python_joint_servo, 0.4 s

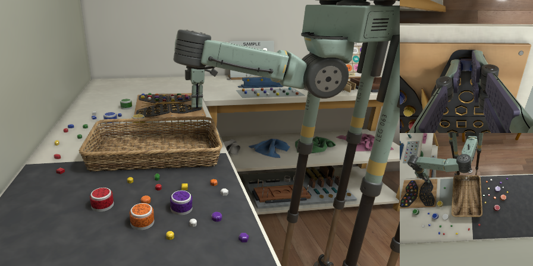R joints 24 100 94 97 81 85 75, 382 -505 36, 0 0 -100, 28 96 0, 14. Torso joints 609. Base. Camera 868 635 437, -37 -84 -40, -92 40 0
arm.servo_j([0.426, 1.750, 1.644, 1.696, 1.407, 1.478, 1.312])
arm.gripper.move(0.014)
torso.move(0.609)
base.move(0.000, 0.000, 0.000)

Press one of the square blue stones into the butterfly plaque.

arm.servo_j([0.426, 1.746, 1.648, 1.698, 1.411, 1.474, 1.319])
arm.gripper.move(0.029)
